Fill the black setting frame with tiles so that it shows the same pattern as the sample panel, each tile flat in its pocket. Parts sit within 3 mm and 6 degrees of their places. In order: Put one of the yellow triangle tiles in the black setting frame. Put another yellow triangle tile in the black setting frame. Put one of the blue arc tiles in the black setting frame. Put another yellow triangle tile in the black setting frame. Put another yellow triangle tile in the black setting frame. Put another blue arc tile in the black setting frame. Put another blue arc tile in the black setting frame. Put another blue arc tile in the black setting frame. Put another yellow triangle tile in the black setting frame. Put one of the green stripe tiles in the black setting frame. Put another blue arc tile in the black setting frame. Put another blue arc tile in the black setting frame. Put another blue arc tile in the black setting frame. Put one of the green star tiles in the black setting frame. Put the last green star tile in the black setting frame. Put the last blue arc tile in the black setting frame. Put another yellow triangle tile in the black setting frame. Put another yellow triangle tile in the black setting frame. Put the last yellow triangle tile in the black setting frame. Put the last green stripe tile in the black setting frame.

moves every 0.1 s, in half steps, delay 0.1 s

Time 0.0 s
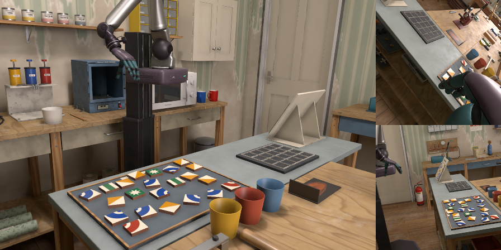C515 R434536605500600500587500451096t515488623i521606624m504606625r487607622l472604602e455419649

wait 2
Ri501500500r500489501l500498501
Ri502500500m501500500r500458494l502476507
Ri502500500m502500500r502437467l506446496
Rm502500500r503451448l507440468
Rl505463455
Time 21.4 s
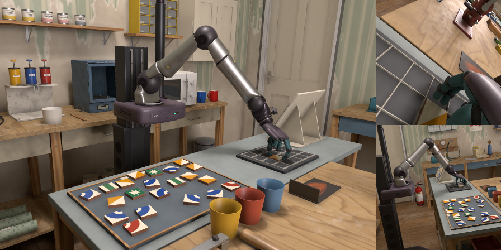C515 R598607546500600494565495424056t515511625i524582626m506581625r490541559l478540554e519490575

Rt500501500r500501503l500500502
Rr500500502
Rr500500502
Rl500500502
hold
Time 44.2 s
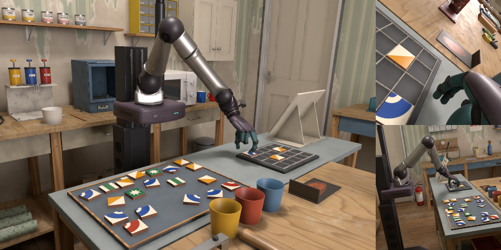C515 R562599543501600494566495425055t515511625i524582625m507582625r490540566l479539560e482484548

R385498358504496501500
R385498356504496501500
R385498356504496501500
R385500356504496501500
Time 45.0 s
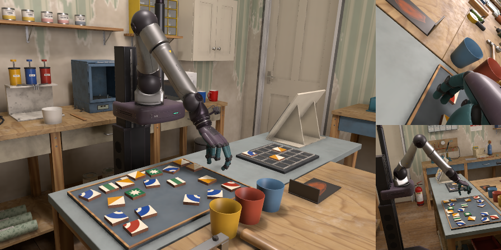C515 R528600499500600500569500428055t515511625i524582625m507582625r490540566l479539560e460480548

R467520461
R482512482500500500500
hold
hold
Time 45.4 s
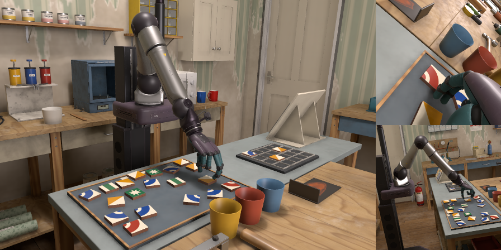C515 R520603489500600499570500429055t515511625i524582625m507582625r490540566l479539560e460482546

hold
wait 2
R500498502
R499506504
R499518504
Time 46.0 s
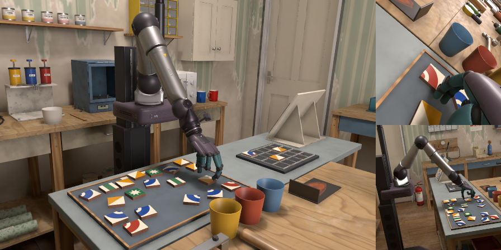C515 R520604489500600500570500429055t515511625i524582625m507582625r490540566l479539560e461482546

R499528506t500504500i500498500m500498500e448540467
R499530504t501508499i499496499m499496499r500501498l500501498e448544465
R500522502498500498500t500505500i500495500m500495500r500501500l500501500e461536473
R500512502t500504500i500495500m500495500r500500501e478522485
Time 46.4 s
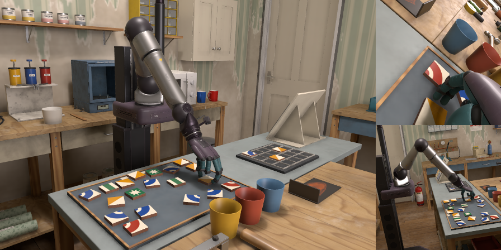C515 R520608490500600500570500429047t515517624i523579625m506579625r490541565l479539559e455487542

Rt500499500i500496500m500496500l500500501e491510493
Ri499500500m499500500
Rt501505500i500499500m500499500r500500499l500500499
Rt501510499i500497500m500497499r500500497l500500497
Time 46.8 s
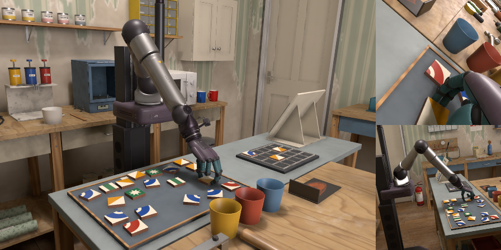C515 R520609489501600499570499429045t515516624i523576625m506577625r490540567l479540560e453489540

Rt501512498i500495499m500495499l501500497
Rr500500497
R500492502500500500500t501512498i500494499m500494499r500500497l501501498
R500476502r500500497l500500498
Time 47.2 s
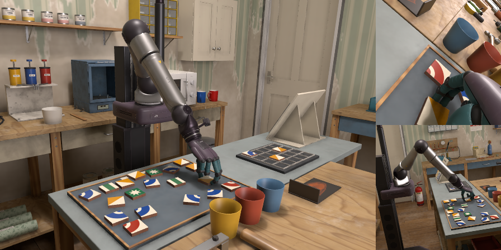C515 R520609490501600499570499429043t515518624i524576625m506576625r490540563l479540556e453489540

R511458509r500500497l500500498
R529444522498500500500r500500497l500500498
R561444544496502499500
R596458567494502501500r500501497l500501498
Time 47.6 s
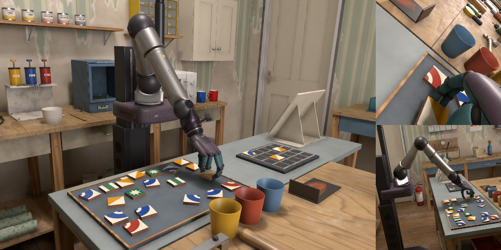C515 R523603491501600499570499429043t515518624i524576625m506576625r490540559l479540554e457484544

R624476588492504503500
R641488599490504503500
R648494606488504502500r499501499l500501499
R650496608488504502500e599524499
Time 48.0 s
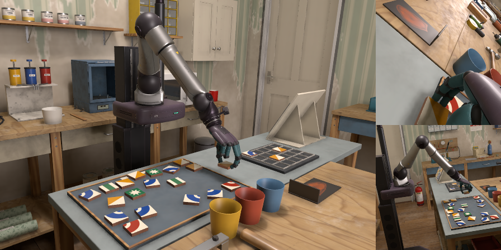C515 R541599504499600495569497427043t515518624i524576625m506576625r490541557l478541552e464482546

R651498610488504502500
R651498610488504502500r500502499
R650500608488504502500
R648504608488504502500
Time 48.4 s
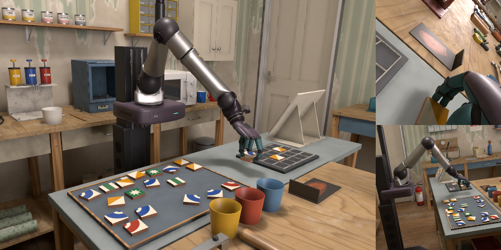C515 R565599520498599488567493426043t515518624i524576625m506576625r490543556l478542551e480486546

R631510595
R605518578494502501500
R568518551e567540513
R537512529
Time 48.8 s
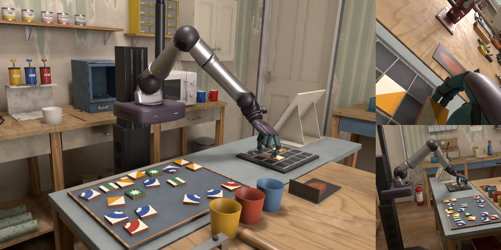C515 R585601535496599483566490425043t515518624i524576625m506576625r490543556l478542551e499492551

hold
hold
hold
hold
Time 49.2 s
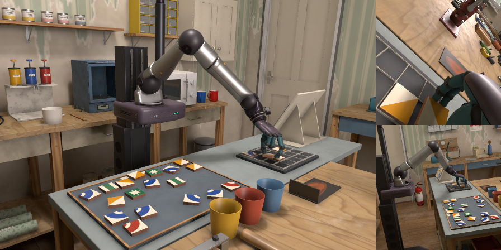C515 R588602537496598483566490425043t515518624i524576625m506576625r490543556l478542551e504495552

hold
R498508502496502499500
R498518502494502499500
R498522502494502499500
R498518500
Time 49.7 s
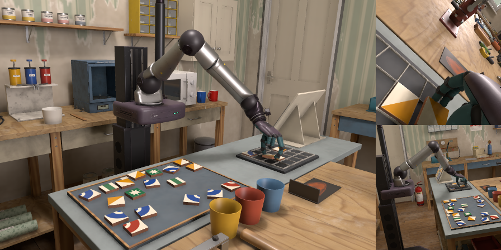C515 R588603537496598482565489425043t515518624i524576625m506576625r490543556l478542551e505496552

R496510503
R497506506502500500500
R496504503512500498500
R496504498523500495500t501508499i499496500m500496499
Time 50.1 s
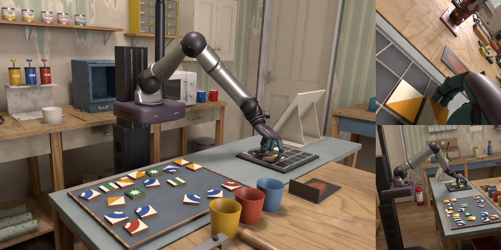C515 R588606538496598480565487425043t515518624i524576625m506576625r490543556l478542551e506498552

R495502493523500493500t500503500i500499500m500498500
Rt500499500i500501500m500501500
Rt500497500i500503500m500503500
Rt500495500i500505500m500505500
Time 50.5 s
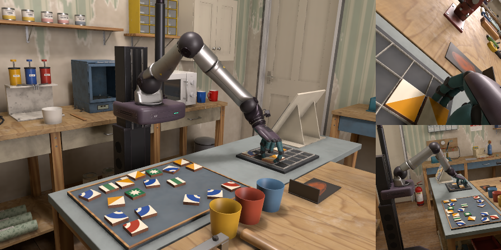C515 R588607537499600491565494424045t515517624i524577625m507577625r490543556l478542551e503498549

Rt500496500
Rr500498503l501498502
Rl500499503
Rt500499500r500498507l501498506
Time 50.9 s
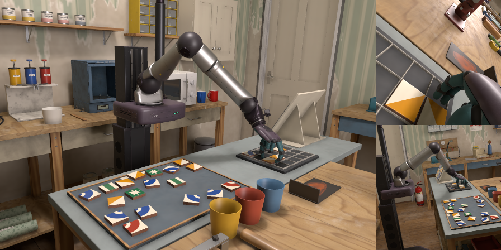C515 R588607537499600492565494424054t515513624i524581625m507581625r490543557l478541552e503498549

Rr500500504
Rr500500503l500500503
Rr500500502l500500502
Rr500500502
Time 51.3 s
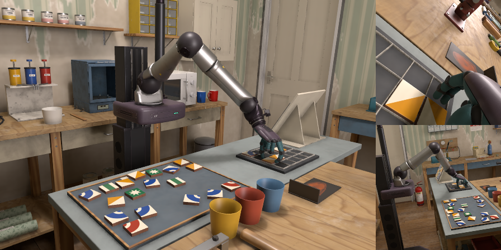C515 R588607537499600492565494424054t515512624i524581625m507581625r490541563l478540558e503498549

Rr500500502
Rr500500502l500500501
R498496502
R498482500r500499501
R492466497500502500500
R463456477500508500500
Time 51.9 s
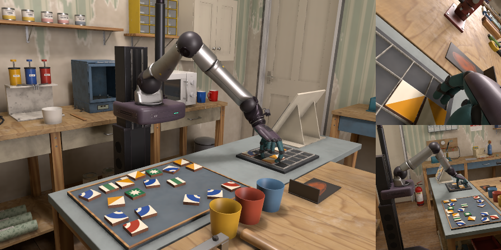C515 R588606538499600492565494424054t515512624i524581625m507581625r490540566l478539559e502498549

R427456456500518500500e444458497
R390466431500530500500e427456491
R367480418502540500500e423460488
R354490411502550500500e425464490
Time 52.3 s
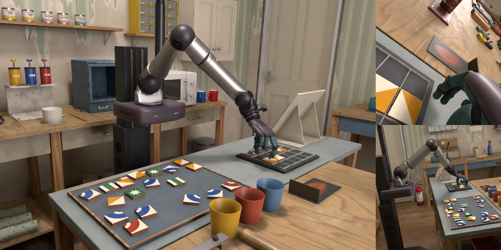C515 R577600530498600492557494418054t515512624i524581625m507581625r490540566l478539559e495492549

R349496406502556500500e429470491
R347498406502562498500e432476493
R347498406502566498500e438480494
R346498408502568498500e442484495
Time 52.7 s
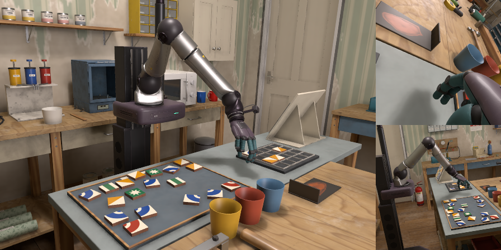C515 R555599516497600494530495405054t515512624i524581625m507581625r490540566l478539559e484486547

R349498406502570500500e447490491
R352498409500572500500e451496490
R354498411500574500500e455500488
R358498413500574498500e455504486
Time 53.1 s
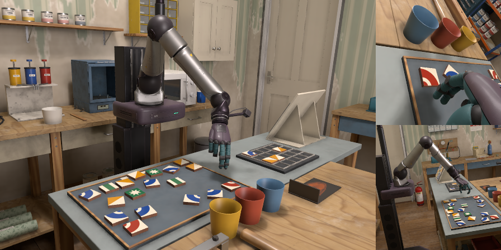C515 R531599501496600496492496400054t515512624i524581625m507581625r490540566l478539559e475484546

R358498413500572498500e456508484
R358498413500572498500e456514482
R356498413500572498500e456520480
R352498411500572498500e457524476
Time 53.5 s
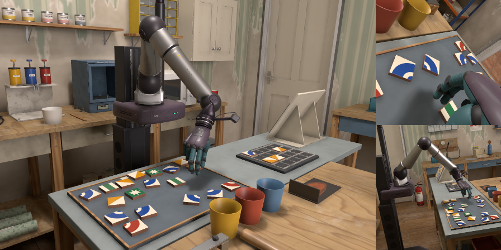C515 R510599487496600498454497411054t515512624i524581625m507581625r490540566l478539559e468485544

R350498410500572498500e455530474
R348498408500570498500e455536470
R348498408498568498500e456542468
R346498408498562498500e454548468
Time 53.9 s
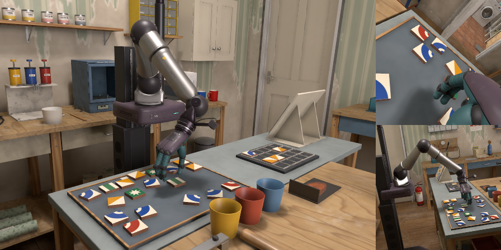C515 R487599472497600500424498435054t515512624i524581625m507581625r490540566l478539559e460489540

R346500408498558498500e456556466
R350506410498552498500e458564464
R360514415498544500500e462570465
R388522433498532500500
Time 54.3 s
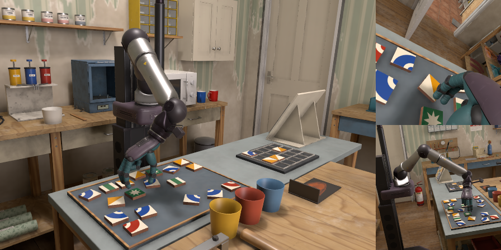C515 R463599457499600500408499462054t515512624i524581625m507581625r490540566l478539559e453497535

R421526456498520500500
R457520476
hold
hold
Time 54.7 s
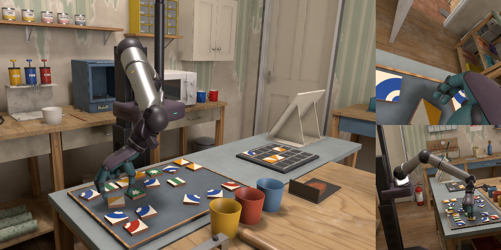C515 R451603449499600500404499473054t515512624i524581625m507581625r490540566l478539559e449506531

hold
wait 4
R501498504
R503498506
hold
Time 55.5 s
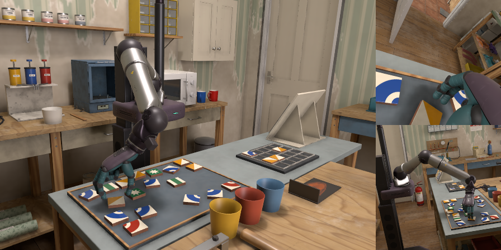C515 R451603449499600500404499473054t515512624i524581625m507581625r490540566l478539559e449506530

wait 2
R500498502
hold
R500500502500502500500
R498512502
R496524499t500501500i500499500m500499500
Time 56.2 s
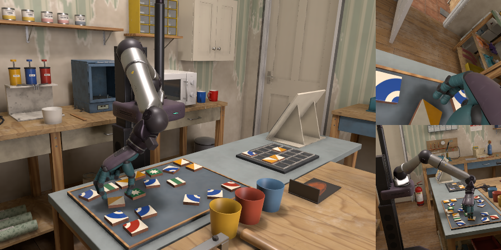C515 R451603449499600500404499473054t515512624i524581625m507581625r490540566l478539559e449506530

R496532499
R498530500t500505500i500495500m500495500
R500520502t500505500i500495500m500495500
Rt500505500i500495500m500495500
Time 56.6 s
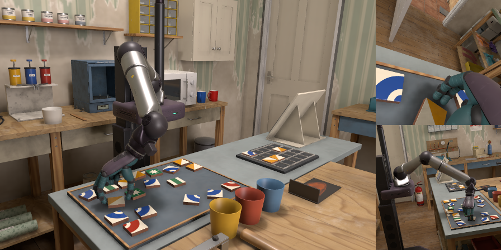C515 R451608449499600500404499474051t515513624i524580625m507580625r490540566l478539559e450509529

Rt500504500i500495500m500495500
Rt500502500i500499500m500499500
Rt500507499i499498499m500498499r500500498l501500499
Rt501511498i499496499m500496498r500500497l501500497
Rt501512499r500500497
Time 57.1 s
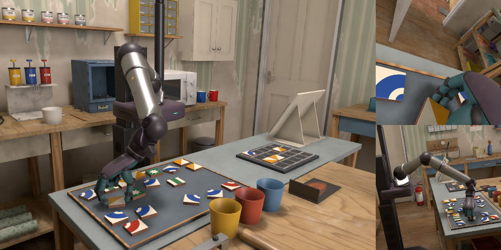C515 R451609449499600500404499474044t515516624i524576625m507576625r490540566l478539559e450510529

R499498504t501512499i500494500m500494499r500500497l501500497
R499484504r500500497
R503466504r500500497l500500498
R521448513500492502500i499494499r500500497l500500498e500462516
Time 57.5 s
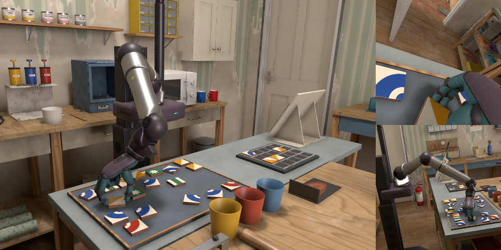C515 R451609449499600500404499474043t515517624i524575626m507575625r490540562l479539556e450509529

R545438526500482502500e503446525
R581448545500464502500r500501497l500501498e512432532
R611464559502448502500e522430535
R626480569502434502500e526434536
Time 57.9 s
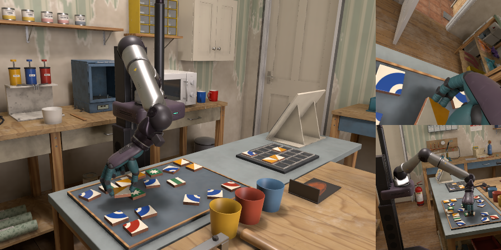C515 R456601452498600500406499466043t515517625i524575625m507575625r490540559l479540553e450502532

R626492571502428502500t500512498r500501499l500501499e526442534
R620496568502426502500e522450531
R615498563502426502500e521456529
R607498560501426504500r499501499l500501499e519464525
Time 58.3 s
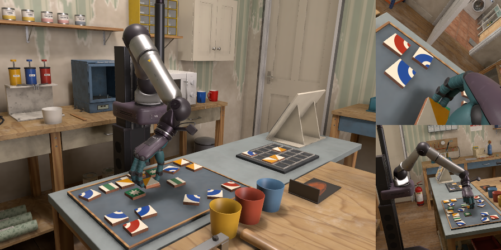C515 R475599462497600500424497435042t515517624i524575625m507575625r490541557l478541552e454492538

R602498557499426504500e515468524
R600498557500424502500e511472522
R596500555500424502500e510476519
R592500552500424502500e508480517
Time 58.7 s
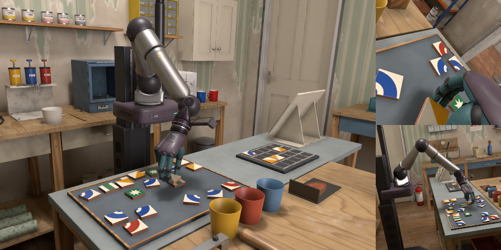C515 R492599471495600498456496410042t515517624i524575625m507575625r490542556l478542551e457487542

R590500552500426502500e506484513
R588498552498426502500e503486510
R588498552498426502500e501490508
R584498549498424502500
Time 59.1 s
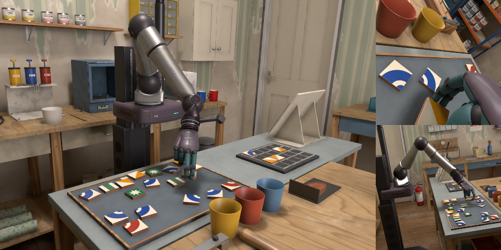C515 R506599479494600496495496400042t515517624i524575625m507575625r490542556l478542551e458484544

R584498549498424502500
R585498547498424502500
R585498547498426502500
R583500547498426502500
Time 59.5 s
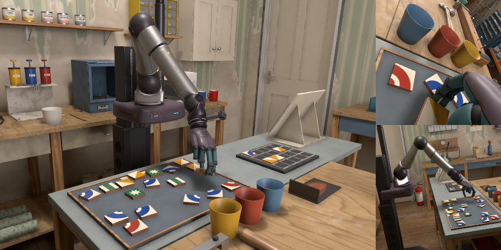C515 R520599486495600493536495407042t515517624i524575625m507575625r490542556l478542551e458483545

R582500549496426499500
R582498549496424499500
R582498549496424498500
R585498547496424499500
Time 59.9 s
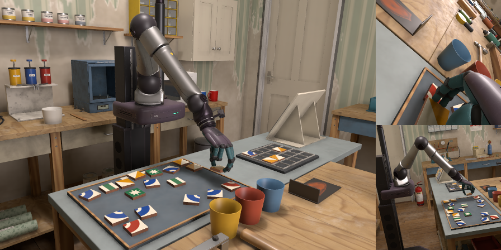C515 R533599493498599490570494428042t515517624i524575625m507575625r490542556l478542551e459484544

R586500549498426498500
R586498549498426498500
R588498550498426498500e570508505
R590498550496426498500
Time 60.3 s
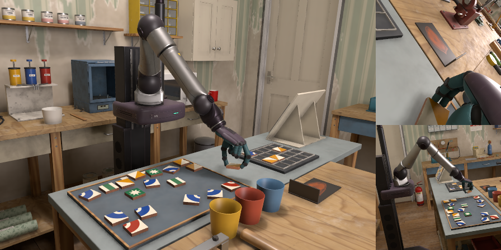C515 R547599501503599488592493462042t515517624i524575625m507575625r490542556l478542551e468484545

R594498552496424498500
R596500555496424498500
R600498557498424498500
R605500560498426498500
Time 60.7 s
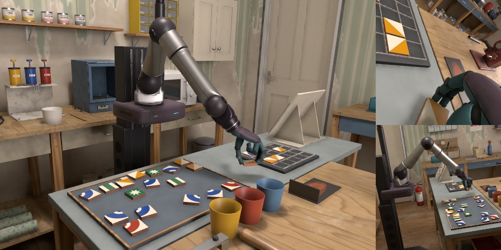C515 R562599509509599489600491502042t515517624i524575625m507575625r490542556l478542551e478487545

R613500563498426498500
R623504566499426496500e608562510
R628506569499430496500e619570519
R615514563499442496500
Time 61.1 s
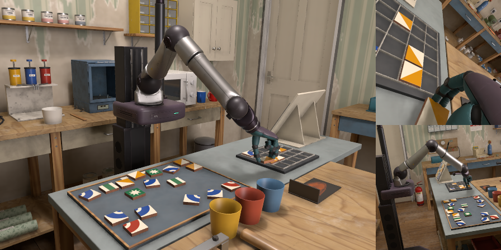C515 R579599518514599493591490541042t515517624i524575625m507575625r490542556l478542551e492494545

R590518552500458498500
R552514533500474498500e557544515
R526508517e531524510
Re513510506
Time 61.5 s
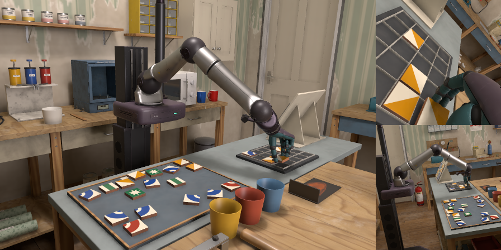C515 R595602527517599497576489564042t515517624i524575625m507575625r490542556l478542551e507504549

hold
R498498500
hold
R496498499
R496508499
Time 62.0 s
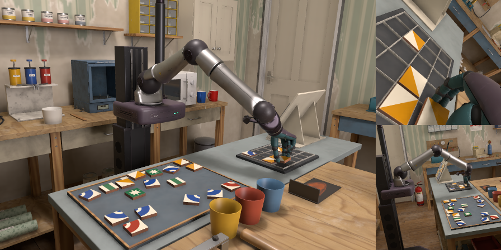C515 R597602528517598497575489566042t515517624i524575625m507575625r490542556l478542551e509505549

R494516499500502498500
R494520499
R496516499
R494510501t502512498i500495499m499495499r500501500
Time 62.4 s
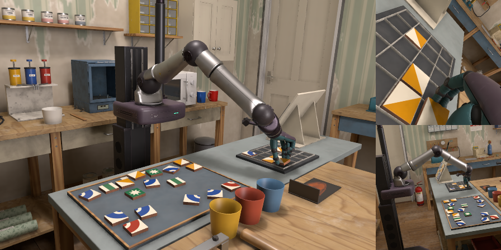C515 R596605528518598497575488565042t515517624i524575625m507575625r490542556l478542551e509506549

R492506501500500502500
R494504499502500512500
R500504498505500523500t501509499i500496500m500496499
R504502501505500523500t500503500i500498500m500498500
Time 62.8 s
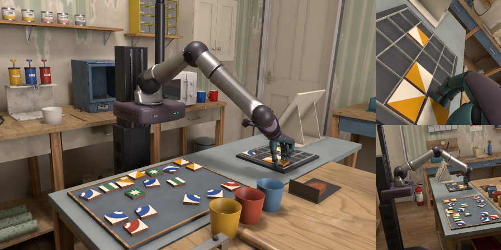C515 R596606528515599498575490565042t516518624i524575625m506575625r490543556l478542551e509506548

Rt500499500i500501500m500501500
Rt500497500i500503500m500503500
Rt500495500i500505500m500505500
Rt500495500i500505500m500505500r500498503l501498503
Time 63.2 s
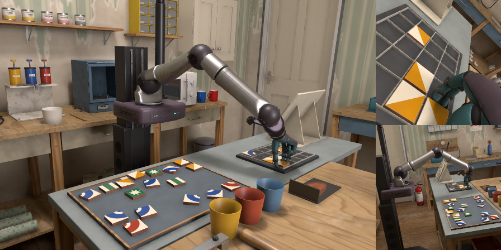C515 R596607528506600500576495565047t515515625i524578626m506578626r490543556l478542551e514509551

Rt500497500r500498507l501497504
Rr500500505l500499504
Rr500500503l500499502
Rr500500502l500500502
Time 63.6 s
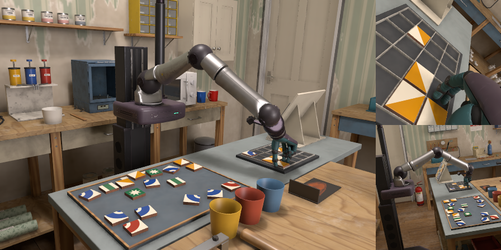C515 R596607528506600500576496565055t515512625i524582626m506582626r490541562l478540555e514509551

Rr500500502
Rr500500502l501500502
Rr500500502
Rl500500502
Rr500500502l500500502
Rr500499501
hold
R496498499
R494498497
hold
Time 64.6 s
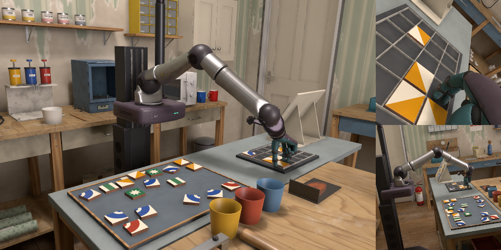C515 R596607528506600500576496565055t515511625i524582626m506582626r490540566l478539559e514509551

hold
hold
hold
R496482499
R491466495500502500500
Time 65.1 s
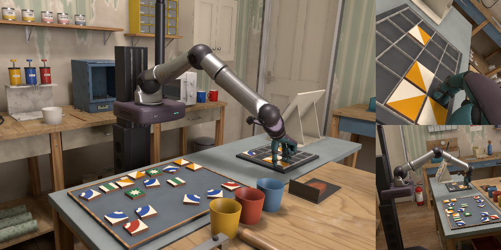C515 R596607527506600500576495565055t515511625i524582626m506582626r490540566l478539559e513509551

R461454473500506500500
R426456446500512500500
R392468418500520502500
R370480399502528502500
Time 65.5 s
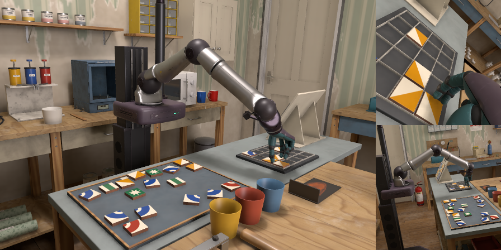C515 R590601522506600499578496562055t515511625i524582626m506582626r490540566l478539559e510504551

R359490389502536502500e422470464
R355496387502540502500e418474463
R353498384502542502500e420480466
R353498384501544504500e425484472
